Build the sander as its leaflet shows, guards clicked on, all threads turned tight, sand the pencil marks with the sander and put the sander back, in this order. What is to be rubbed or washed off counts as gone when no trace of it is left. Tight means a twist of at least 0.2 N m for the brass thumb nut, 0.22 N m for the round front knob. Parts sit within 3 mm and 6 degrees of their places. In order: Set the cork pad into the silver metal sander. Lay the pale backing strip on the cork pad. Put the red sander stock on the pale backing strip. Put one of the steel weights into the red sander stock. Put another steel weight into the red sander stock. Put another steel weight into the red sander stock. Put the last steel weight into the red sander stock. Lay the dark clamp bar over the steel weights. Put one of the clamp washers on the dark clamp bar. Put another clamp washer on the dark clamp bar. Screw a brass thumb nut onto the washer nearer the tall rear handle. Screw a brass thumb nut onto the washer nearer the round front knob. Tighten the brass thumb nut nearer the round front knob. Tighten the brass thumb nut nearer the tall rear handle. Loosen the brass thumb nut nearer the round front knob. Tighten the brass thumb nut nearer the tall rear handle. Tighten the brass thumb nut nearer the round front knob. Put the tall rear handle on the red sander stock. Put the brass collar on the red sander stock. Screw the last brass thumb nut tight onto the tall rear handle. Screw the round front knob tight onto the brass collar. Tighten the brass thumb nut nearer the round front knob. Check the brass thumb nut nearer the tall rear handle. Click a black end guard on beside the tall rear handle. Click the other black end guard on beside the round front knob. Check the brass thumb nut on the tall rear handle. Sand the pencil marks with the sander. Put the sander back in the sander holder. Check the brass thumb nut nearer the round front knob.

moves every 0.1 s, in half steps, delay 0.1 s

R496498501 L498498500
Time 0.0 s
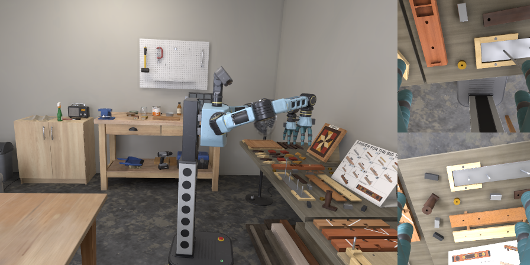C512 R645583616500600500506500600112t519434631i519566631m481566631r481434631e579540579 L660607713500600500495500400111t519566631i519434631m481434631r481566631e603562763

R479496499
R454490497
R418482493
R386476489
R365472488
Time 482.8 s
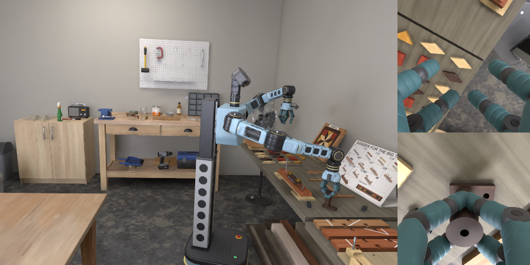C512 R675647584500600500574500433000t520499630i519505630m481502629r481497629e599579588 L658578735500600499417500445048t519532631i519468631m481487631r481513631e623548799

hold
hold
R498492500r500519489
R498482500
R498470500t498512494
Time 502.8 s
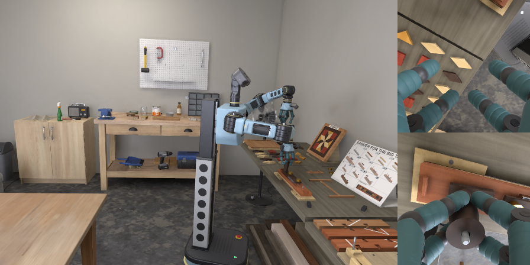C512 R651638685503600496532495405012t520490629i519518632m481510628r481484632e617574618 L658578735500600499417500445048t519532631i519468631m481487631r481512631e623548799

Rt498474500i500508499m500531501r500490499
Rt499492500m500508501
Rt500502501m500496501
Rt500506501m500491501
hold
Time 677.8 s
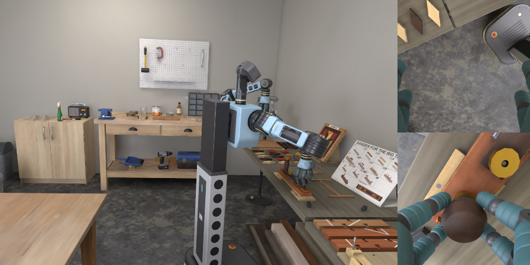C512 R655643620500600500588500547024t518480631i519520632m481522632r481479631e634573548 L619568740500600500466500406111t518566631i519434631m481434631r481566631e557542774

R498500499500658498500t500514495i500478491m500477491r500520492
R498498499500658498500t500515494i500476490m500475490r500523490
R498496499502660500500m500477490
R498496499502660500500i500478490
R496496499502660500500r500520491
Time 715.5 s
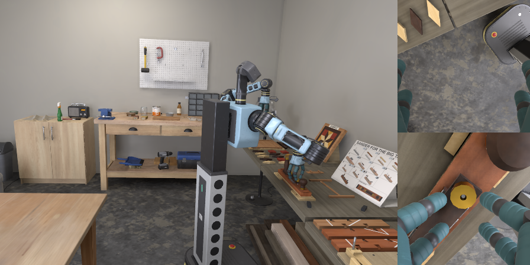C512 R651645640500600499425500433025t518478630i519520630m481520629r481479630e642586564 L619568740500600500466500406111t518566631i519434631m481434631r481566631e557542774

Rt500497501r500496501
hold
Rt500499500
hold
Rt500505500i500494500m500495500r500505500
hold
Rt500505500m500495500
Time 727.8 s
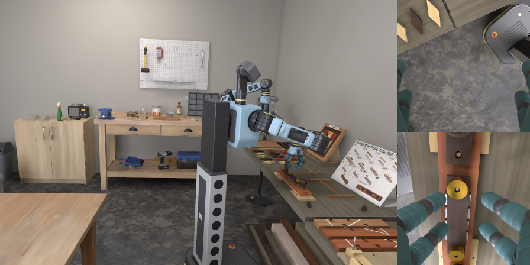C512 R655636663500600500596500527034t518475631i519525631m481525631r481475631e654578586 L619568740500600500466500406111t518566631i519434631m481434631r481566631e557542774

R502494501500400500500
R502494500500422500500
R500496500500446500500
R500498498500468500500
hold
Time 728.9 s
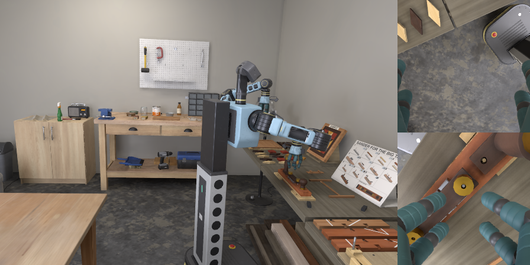C512 R656637663499600500569500573034t518475631i519525631m481525631r481475631e654577587 L619568740500600500466500406111t518566631i519434631m481434631r481566631e557542774

R498546499
R498542499
R498536499
R498524499
hold
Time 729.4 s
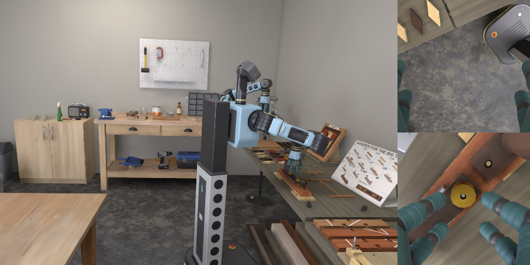C512 R656645663499600500569501573034t518475631i519525631m481525631r481475631e653580587 L619568740500600500466500406111t518566631i519434631m481434631r481566631e557542774

R500504498
hold
hold
hold
R495498495500530498500
R490498492500558498500
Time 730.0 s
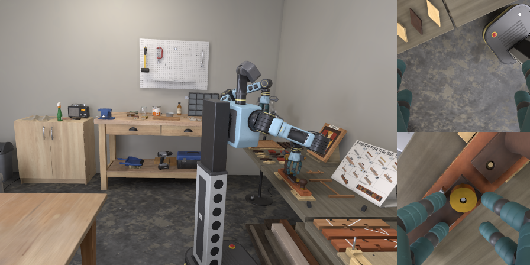C512 R656646663499600500569500572034t518475631i519525631m481525631r481475631e653580587 L619568740500600500466500406111t518566631i519434631m481434631r481566631e557542774

R485500491500582498500
R485500491502592500500
R484500492502594500500
R484500494500590500500
R488500495500566500500
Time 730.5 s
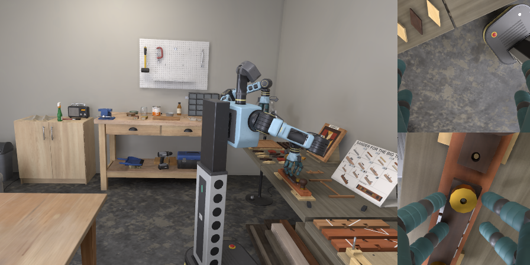C512 R653646662500600500597499525034t518475631i519525631m481525631r481475631e652583585 L619568740500600500466500406111t518566631i519434631m481434631r481566631e557542774

R493498498500538500500
hold
hold
hold
hold
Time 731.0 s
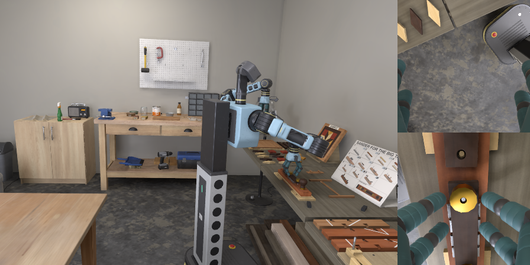C512 R652646661500600500600500503034t518475631i519525631m481525631r481475631e652583585 L619568740500600500466500406111t518566631i519434631m481434631r481566631e557542774

Rt500505500i500495500m500494500r500505500
hold
Rt500505500i500495500m500494500r500505500
Rt500505500i500495500m500494500r500505500
Rt500505500i500495500m500494500r500505500
Rt500499500i500495500m500494500r500505500
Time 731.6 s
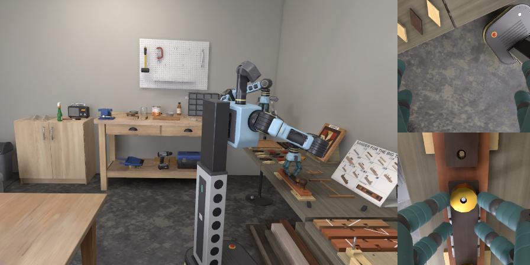C512 R652646661500600500600500503023t518481631i519520631m481518631r481481631e652583585 L619568740500600500466500406111t518566631i519434631m481434631r481566631e557542774

Rt500499500i500500499m500494500r500505500
Rm500494500r500505500
Ri500501500m500494500r500505500
R498500499m500494500r500505500
Rm500494500r500505500
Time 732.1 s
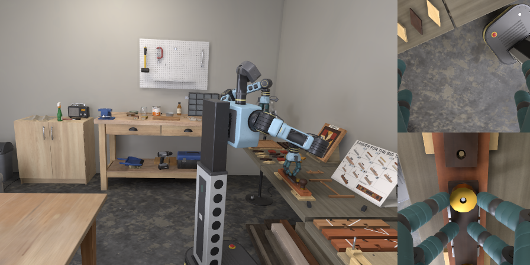C512 R652646661500600500600500503024t518480631i519520631m481510632r481488631e652583585 L619568740500600500466500406111t518566631i519434631m481434631r481566631e557542774

Rr500505500
Rr500505500
Rt500511496i500483494m500484492r500515493
Rt500522491i500467484m500470480r500529481
Rt500529485i500458473m500461467r500538469
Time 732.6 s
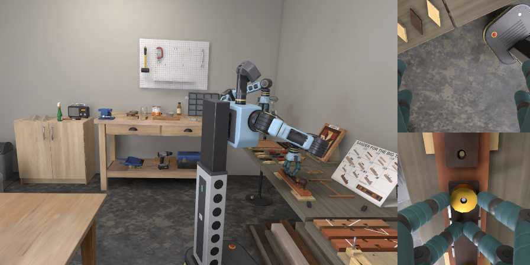C512 R652646661500600500600500503020t518482631i519518631m481505631r481493631e652583585 L619568740500600500466500406111t518566631i519434631m481434631r481566631e557542774

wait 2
R498498499500504500500
R498498499500508500500
R498498499500510500500
R498498499500512500500
R496498499500514500500
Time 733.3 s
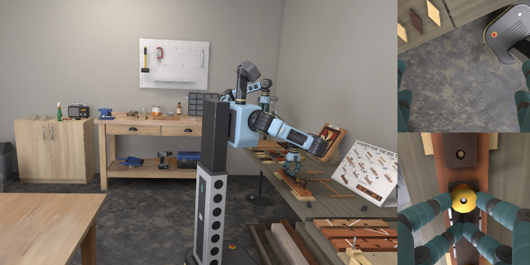C512 R652646661500600500600500499018t518483630i519517631m481504631r481495631e652584585 L619568740500600500466500406111t518566631i519434631m481434631r481566631e557542774

R496498499500516500500
hold
R498498499502508500500
hold
hold
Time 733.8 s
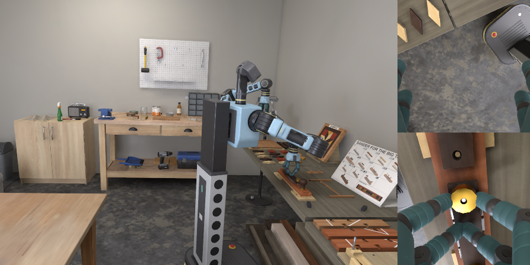C512 R652646661501600500600499492018t518483630i519517631m481504631r481495631e651584585 L619568740500600500466500406111t518566631i519434631m481434631r481566631e557542774

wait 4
R499498496
hold
hold
R499498496500504500500
R497498497500508500500
R497498497500510500500
R497498497500512500500
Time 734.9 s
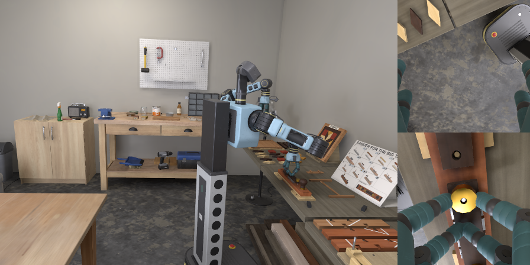C512 R652646661501600500599499490018t518483630i519517631m481504631r481495631e651584585 L619568740500600500466500406111t518566631i519434631m481434631r481566631e557542774

hold
hold
hold
hold
R500498498500504500500
R498498499500508500500i499460473
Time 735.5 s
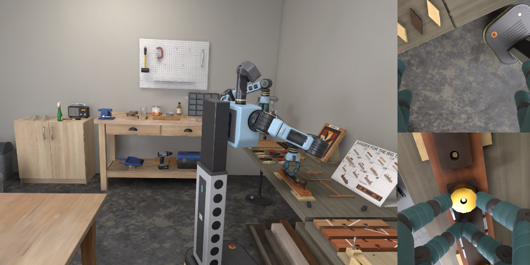C512 R652646661501600500599499486018t518483630i519517631m481504631r481495631e651584585 L619568740500600500466500406111t518566631i519434631m481434631r481566631e557542774

R497498497500510500500
R497498497500510500500i499460473
R497498497500508502500i499460473
Ri499460473
Ri499459473
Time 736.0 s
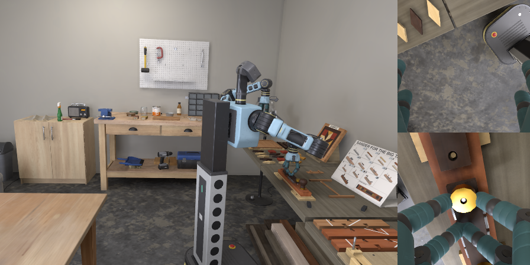C512 R651646661500600500598500481018t517483630i519517631m481504631r481495631e651585585 L619568740500600500466500406111t518566631i519434631m481434631r481566631e557542774

Ri498459473
Ri498459472
Ri498460472
Rt501514495i499477490m500478487r500521488
Rt500501500i500500501m500501500r500501500
Rt500498500i500502500m500502500r500498500
Rt500496500i500504500m500504500r500496500
R500498498t500490500i500509499m500514500r500485500
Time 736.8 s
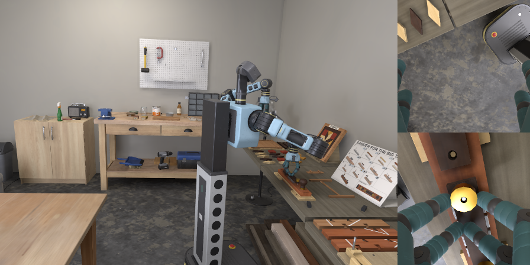C512 R651646661500600500598500480024t517480630i519521632m481507631r481492631e651585585 L619568740500600500466500406111t518566631i519434631m481434631r481566631e557542774

Rt501489500i500510499m500518500r500484500
Rt501494501i500506500r500486500
Rt501502501i500499500
Rt500504500i500497500
Rt500503500r500498500
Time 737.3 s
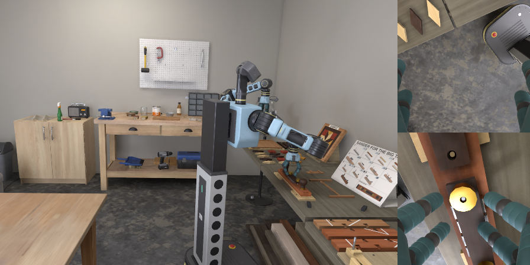C512 R651646661500600500598500480036t518474631i519526631m481524632r481476631e651584585 L619568740500600500466500406111t518566631i519434631m481434631r481566631e557542774

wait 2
R498492499t500488500i500511500m500512500r500488500
R498482499t500485500i500515500m500515500r500485500
R500468498
R500456498500502498500i500508500
R501438496500516498500
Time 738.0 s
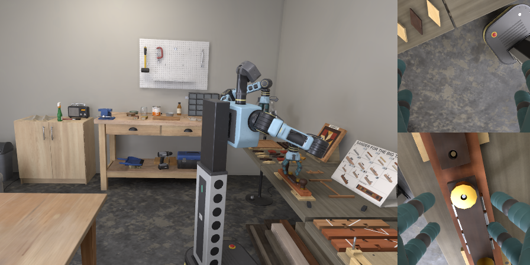C512 R651643661500600500598500480061t518461631i519538631m481538632r481462631e652583585 L619568740500600500466500406111t518566631i519434631m481434631r481566631e557542774

R506426492500536500500
R519428479500564500500
R533442467500590500500
R544464454500608500500
R553484446500618500500
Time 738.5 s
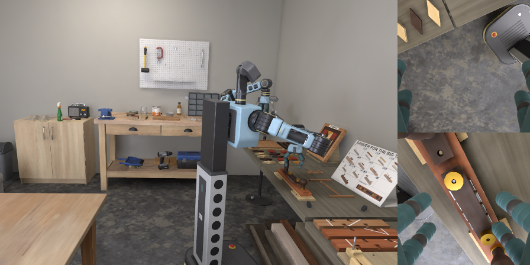C512 R655630658501600500585500447063t518460631i519540631m481539632r481460631e652579581 L619568740500600500466500406111t518566631i519434631m481434631r481566631e557542774

R558496442500622500500
R559502440500622500500
R559504440500624500500
R559506440500624500500
R559506440500624500500
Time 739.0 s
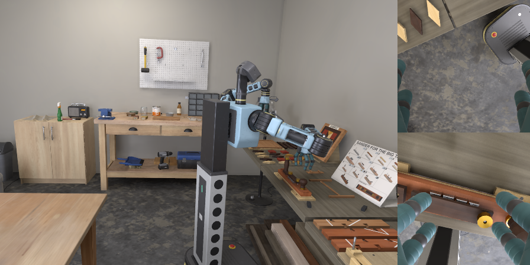C512 R666630647500600501517500402064t518460631i519540631m481539631r481460631e649579571 L619568740500600500466500406111t518566631i519434631m481434631r481566631e557542774

R559506440498622500500
R557506440498622500500
R557506439498622500500
R557508439500624498500
R556508437500624498500
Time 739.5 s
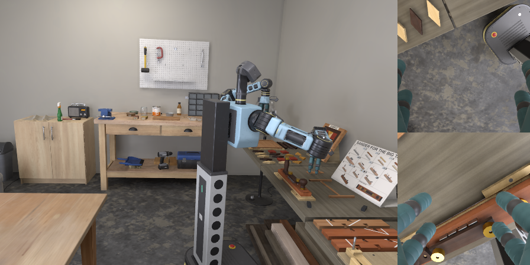C512 R678631635499600500438500422064t518460631i519540631m481539631r481460631e646579565 L619568740500600500466500406111t518566631i519434631m481434631r481566631e557542774

R554510437500624498500
R556510435500624500500
R554512435500622500500
R554512435500622500500e492494485
R552514434498622500500
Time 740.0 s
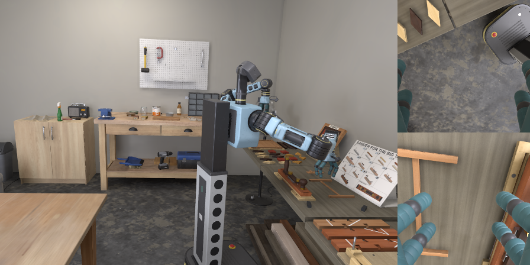C512 R690633623500600501400500496064t518460631i519540631m481539631r481460631e643578561 L619568740500600500466500406111t518566631i519434631m481434631r481566631e557542774

R552516434498624499500
R551516432498624499500
R551516432500624498500
R551518430500624498500
R551518430500624498500
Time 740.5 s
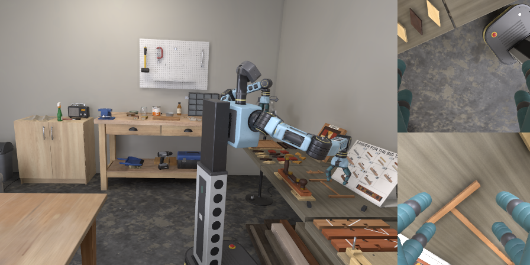C512 R700637609500600500431500572064t518460631i519540631m481539631r481460631e642578559 L619568740500600500466500406111t518566631i519434631m481434631r481566631e557542774

R549520430500622500500
R549520430500622500500
R549520430500622500500
R549518430498622499500
R545518433498618499500
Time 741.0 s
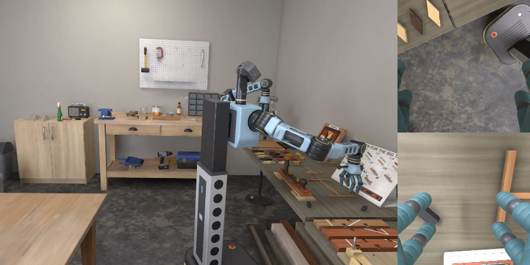C512 R711641596499600501508499600064t518460631i519540631m481539631r481460631e643580561 L619568739500600500466500406111t518566631i519434631m481434631r481566631e557542774

R543518440498610499500
R533518451500588498500
R524518465500564498500
R513512478500538498500
hold
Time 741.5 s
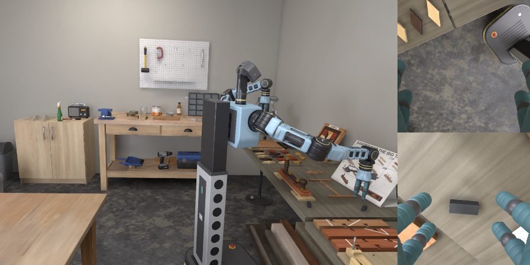C512 R718645585499600501567500575064t518460631i519540631m481539631r481460631e645581565 L619568739500600500466500406111t518566631i519434631m481434631r481566631e557542774

hold
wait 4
R496498501
R497498503
hold
hold
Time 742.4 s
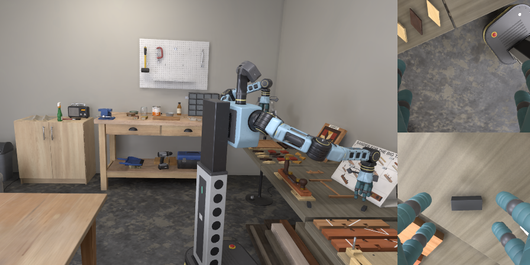C512 R719645584500600500570500571064t518460631i519540631m481539631r481460631e645581565 L619568739500600500466500406111t518566631i519434631m481434631r481566631e557542774

hold
hold
R499522502498498500500
R499546504
R499564504
R499564504500498498500
